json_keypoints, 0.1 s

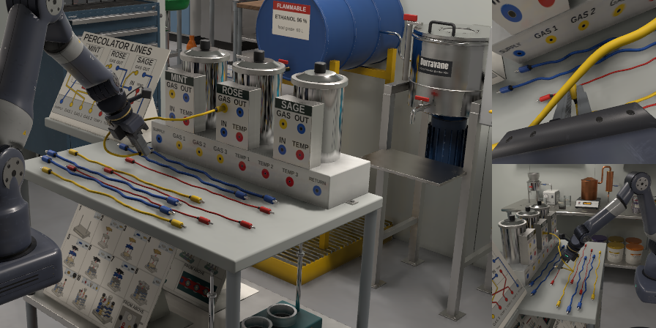R 578 139 60, 52 -5 -85, -9 -100 0, 13. Base. Camera -721 -1406 703, 70 64 -32, 68 -73 2
{"arm": {"points": [515.4, 144.4, 162.1, 579.9, 155.2, 60.0, 576.8, 122.0, 60.0]}, "base": [0.0, 0.0, 0.000]}

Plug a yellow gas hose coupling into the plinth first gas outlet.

{"arm": {"points": [556.4, 151.0, 154.8, 620.3, 160.3, 53.2, 619.9, 139.9, 53.1]}, "base": [0.2, 0.0, 0.000]}
